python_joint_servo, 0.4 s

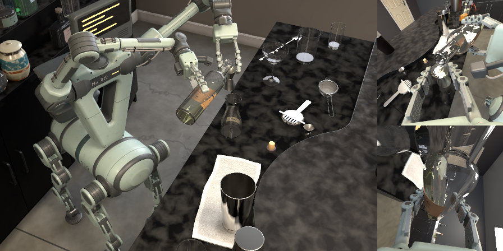R joints 144 -5 -110 92 -107 95 -155, 591 61 197, 89 -37 -25, 19 -19 96, 67. L joints -15 113 49 108 -57 54 0, 552 230 203, 67 -51 -54, -61 -80 -1, 42. Torso joints 268. Camera 1415 -815 1119, -54 53 -66, 70 71 0
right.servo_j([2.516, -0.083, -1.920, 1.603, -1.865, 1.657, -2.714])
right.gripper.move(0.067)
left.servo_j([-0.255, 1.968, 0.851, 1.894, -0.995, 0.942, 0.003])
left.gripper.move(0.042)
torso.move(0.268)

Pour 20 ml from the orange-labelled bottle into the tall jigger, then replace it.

right.servo_j([2.508, -0.075, -1.909, 1.604, -1.861, 1.653, -2.685])
right.gripper.move(0.057)
left.servo_j([-0.252, 1.966, 0.851, 1.896, -0.996, 0.943, 0.004])
left.gripper.move(0.033)
